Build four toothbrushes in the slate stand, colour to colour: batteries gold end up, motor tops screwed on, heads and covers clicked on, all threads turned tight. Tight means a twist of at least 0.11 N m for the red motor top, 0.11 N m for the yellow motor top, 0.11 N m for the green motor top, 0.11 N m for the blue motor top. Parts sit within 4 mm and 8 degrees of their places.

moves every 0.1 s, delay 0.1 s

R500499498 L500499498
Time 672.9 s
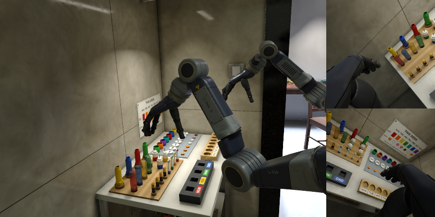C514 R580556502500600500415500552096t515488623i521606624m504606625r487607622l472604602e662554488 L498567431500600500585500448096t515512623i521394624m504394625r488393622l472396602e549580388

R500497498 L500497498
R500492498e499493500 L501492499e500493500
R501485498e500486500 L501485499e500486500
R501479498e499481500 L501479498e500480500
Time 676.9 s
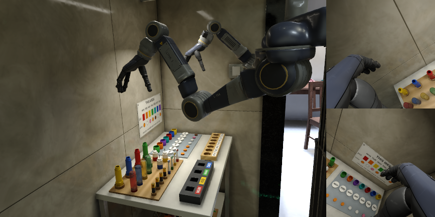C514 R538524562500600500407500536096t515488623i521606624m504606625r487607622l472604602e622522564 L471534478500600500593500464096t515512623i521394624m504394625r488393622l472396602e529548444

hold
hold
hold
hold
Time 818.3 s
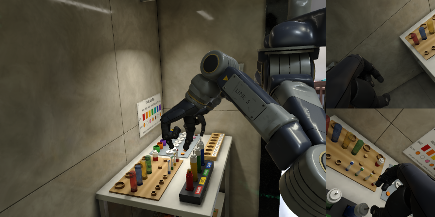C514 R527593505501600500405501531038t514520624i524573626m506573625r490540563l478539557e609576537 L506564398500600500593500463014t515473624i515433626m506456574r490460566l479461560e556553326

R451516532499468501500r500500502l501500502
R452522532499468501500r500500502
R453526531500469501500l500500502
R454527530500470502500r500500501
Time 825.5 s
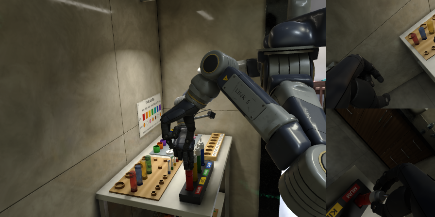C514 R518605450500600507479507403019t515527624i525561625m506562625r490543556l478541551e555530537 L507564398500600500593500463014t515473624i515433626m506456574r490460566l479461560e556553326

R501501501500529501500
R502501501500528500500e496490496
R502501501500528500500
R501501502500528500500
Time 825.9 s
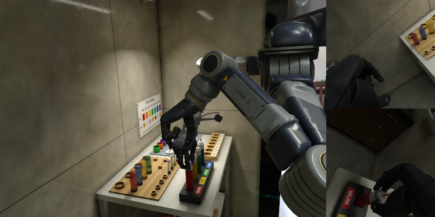C514 R518605450503600507436507424019t515527624i525561625m506562625r490543556l478541551e554523537 L507564398500600500593500463014t515473624i515433626m506456574r490460566l479461560e556553326

R500501502500536500500
R500501502500546500500e496536487
R500501502500552501500
R500501502501554501500e484531465
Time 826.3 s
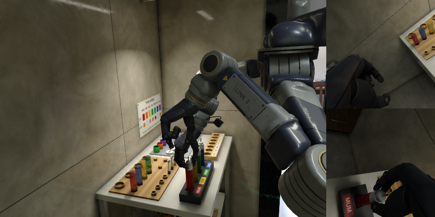C514 R517605450506600504405507468019t515527624i525561625m506562625r490543556l478541551e554534534 L507564399500600500593500463014t515473624i515433626m506456574r490460566l479461560e556553326

R500501502501555500500
R501501502501554500500e485525457
R502501502501539500500
R502501501501517501500
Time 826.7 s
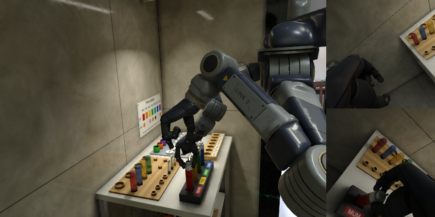C514 R517605450507600499411507545019t515527624i525561625m506562625r490543556l478541551e548546518 L507564398500600500593500463014t515473624i515433626m506456574r490460566l479461560e556553326

hold
hold
Rt504526491i497486495m499489495
Rt501512497i498494498m500495498
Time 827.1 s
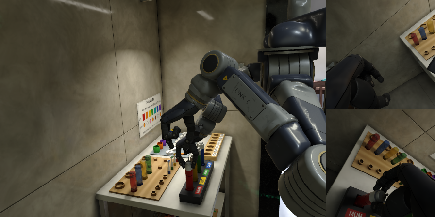C514 R517605450506600498414506551019t515527624i525561625m506562625r490543556l478541551e547548515 L507564398500600500593500463014t515473624i515433626m506456574r490460566l479461560e556553326

Rt500499500i500501500m500501500
R501500501500498500500t500498500i500502500m500502500
R503500501501488503500t500497500i500503500m500503500
R504500501501476507500t500497500i500503500m500504500e505489519
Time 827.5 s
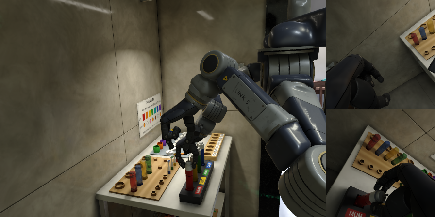C514 R517605450505600500411505545024t515524624i524563625m506564625r490543556l478542551e548548516 L506564398500600500593500463014t515473624i515433626m506456574r490460566l479461560e556553326

R503499501500462505500t500494500i500508500m500507500r500498502l500499502e510479534
R502499501500450502500t500497500m500506500r500499504l500499503e516470544
R502500501499444500500t500499500r500499503l501497504e519461544
R502499501499445500500t500501500i499502500r500499506l501499505
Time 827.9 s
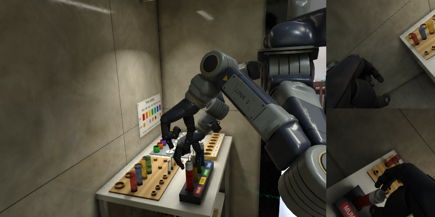C514 R518606450500600501401500487035t515520624i524571625m506571625r490541559l478540554e551540528 L507564398500600500593500463014t515473624i515433626m506456574r490460566l479461560e556553326

R501498501499455500500e508457518
R500499500499466500500r500500504l500501503
R501499500499471500500r500500502l500500502
R501499500499473500500r500500502e486445478
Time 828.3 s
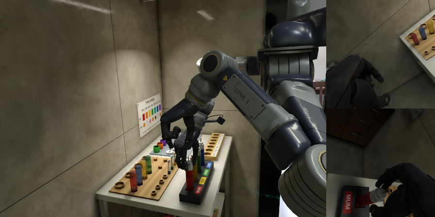C514 R518606451501600501433501426035t515521624i523572625m506571625r490540565l478540559e553516536 L506564398500600500593500463014t515473624i515433626m506456574r490460566l479461560e556553326

R500498500500480500500e485449472
R498497500500487501500e492473482
R499499500500489501500e500500500
R501500500499489500500
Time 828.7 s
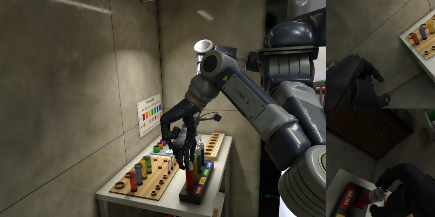C514 R517605451500600501451501413035t515521624i523572625m506571625r490540566l478539559e550503529 L506564398500600500593500463014t515473624i515433626m506456574r490460566l479461560e556553326

R503500501499488500500
R503499501500488500500
R502499500500488500500
R501500499500488500500
